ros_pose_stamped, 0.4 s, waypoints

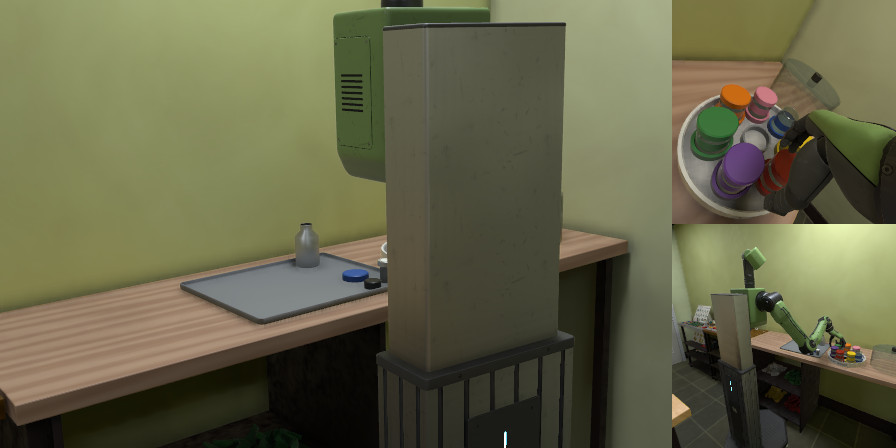R 496 -425 124, 0 0 -100, 41 -91 0, 67, tips 15 6 124, 24 88 125, 6 88 125, -10 40 66. Base. Camera -904 697 496, 84 -50 -21, -52 -85 -3
pose: {position: {x: 0.4959, y: -0.4245, z: 0.1240}, orientation: {x: 0.977, y: 0.212, z: 0.001, w: 0.001}}
gripper: {position: 0.0674}
thumb: {thumb_x: 0.0147, thumb_y: 0.0056, thumb_z: 0.1240}
index: {index_x: 0.0240, index_y: 0.0882, index_z: 0.1254}
middle: {middle_x: 0.0060, middle_y: 0.0877, middle_z: 0.1250}
ring: {ring_x: -0.0096, ring_y: 0.0401, ring_z: 0.0659}
base: {forward: 0.0000, left: 0.0000, turn_left: 0.000}

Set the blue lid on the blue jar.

pose: {position: {x: 0.5277, y: -0.3276, z: 0.1166}, orientation: {x: 0.897, y: 0.442, z: 0.000, w: 0.000}}
gripper: {position: 0.0676}
thumb: {thumb_x: 0.0148, thumb_y: 0.0055, thumb_z: 0.1239}
index: {index_x: 0.0239, index_y: 0.0884, index_z: 0.1254}
middle: {middle_x: 0.0060, middle_y: 0.0879, middle_z: 0.1249}
ring: {ring_x: -0.0097, ring_y: 0.0401, ring_z: 0.0660}
